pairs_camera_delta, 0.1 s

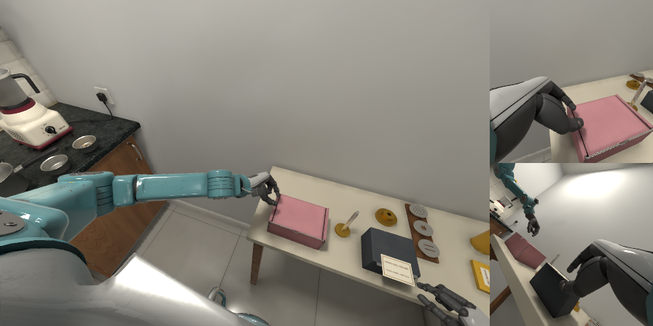R 452 330 490, -34 -14 93, -25 -94 -23, 11, tips 15 29 124, 16 65 125, 7 44 74. L 100 113 631, 61 68 41, -33 69 -65, 11, tips 15 -28 124, 16 -64 126, 6 -43 74. Base. Camera 1468, 0 -69 -73

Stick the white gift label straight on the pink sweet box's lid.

R: position x=-6 y=-5 z=+14 rotation rx=+2.5 ry=-0.7 rz=+0.7 grip=-5 thumb thumb_x=+0 thumb_y=+2 thumb_z=+0 index index_x=+0 index_y=-3 index_z=+0 middle middle_x=+0 middle_y=+0 middle_z=-1 | L: position x=+0 y=+0 z=+0 grip=-5 thumb thumb_x=+0 thumb_y=-3 thumb_z=-1 index index_x=+0 index_y=+4 index_z=-1 | base forward=+0 left=+0 turn_left=+0.0
